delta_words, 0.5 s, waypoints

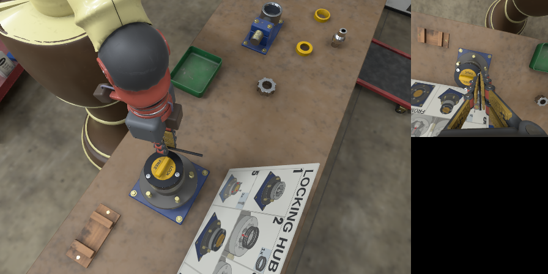R -83 541 219, 0 100 -1, 25 1 97, 4. Camera 726, 1 91 40, 100 -1 0

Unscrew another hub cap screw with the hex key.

R left 3 down 1 away 8 ccw 69 tipleft 1 close 4
